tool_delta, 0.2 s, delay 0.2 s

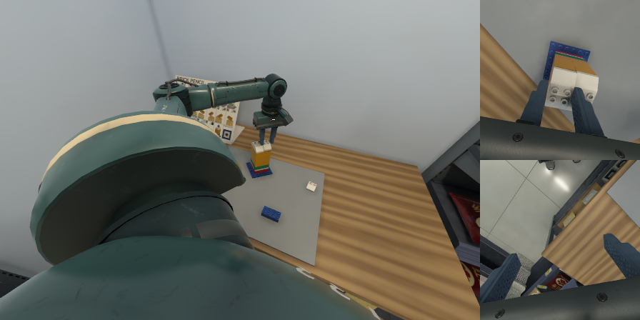R 326 185 -14, 0 100 0, -50 0 87, 110. L 106 401 535, 0 100 0, -96 0 -28, 32. Base. Head 60 43. Camera 573, 0 69 73, 100 0 0

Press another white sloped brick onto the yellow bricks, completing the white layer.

R500500500 L500500494500500500507 B500500500 E499500
